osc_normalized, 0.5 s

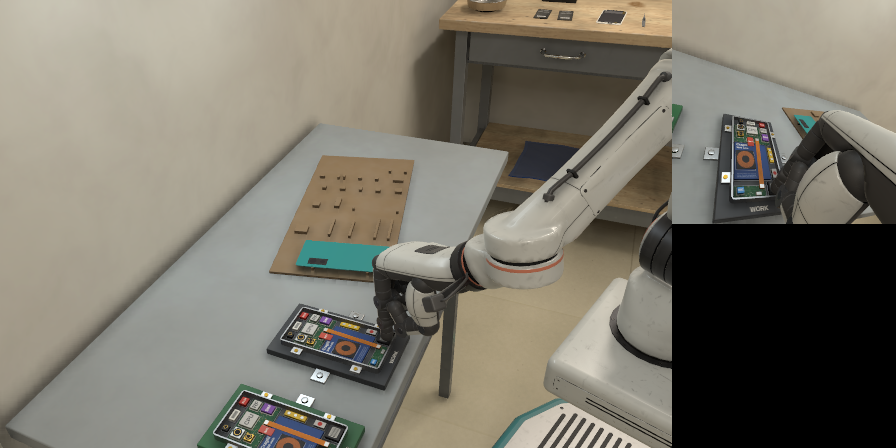R 347 400 37, 19 13 -97, 96 -21 16, 0, tips 30 63 114, 25 66 176, 9 62 105, -14 57 94, -32 55 85. Base. Camera -75 927 706, 58 -58 -57, -74 -67 -5

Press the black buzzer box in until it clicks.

[0.000, 0.025, 0.183, -0.016, -0.017, 0.028, 1.00, 0.000, 0.000, 0.000, 0.000, 0.000, 0.000, 0.000, 0.000, 0.000, 0.000, 0.000, 0.000, 0.000, 0.000, 0.000, 0.000, 0.000, 0.000]
